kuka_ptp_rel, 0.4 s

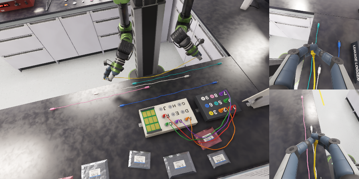R joints 11 -14 137 152 75 -27, 382 -421 157, -8 -67 -74, -100 9 3, 0, tips 0 -5 144, 12 0 144, -12 15 147. L joints -33 -7 130 126 100 0, 382 216 156, -8 67 -74, 100 9 -3, 0, tips 0 7 144, 12 0 143, -12 -14 147. Torso joints 653. Base. Camera 973 -334 920, -51 7 -86, 24 97 -6

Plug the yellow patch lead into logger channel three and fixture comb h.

R: PTP_REL {A1 -0.32, A2 0.02, A3 0.03, A4 -0.28, A5 0.15, A6 0.18}
R: SET_thumb({thumb_x 0.0, thumb_y -1.1, thumb_z 1.3})
L: PTP_REL {A1 0.25, A2 -0.10, A3 0.06, A4 0.19, A5 -0.18, A6 -0.06}
L: SET_thumb({thumb_x 0.0, thumb_y 2.0, thumb_z 1.6})
SET_base({forward 0.0, left -1.0, turn_left 0.00})
